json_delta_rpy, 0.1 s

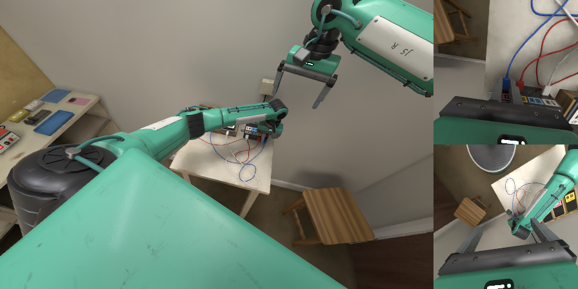R 572 66 1212, 0 0 -100, 0 100 0, 110. L 691 116 840, -1 -1 -100, -29 96 0, 15. Camera 115 41 1509, 50 33 -80, 55 -84 0

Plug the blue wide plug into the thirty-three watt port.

{"right": {"position": {"x": 0.1, "y": 0.1, "z": 0.0}}, "left": {"position": {"x": 1.3, "y": 0.2, "z": 0.0}, "grip": 0.00}}
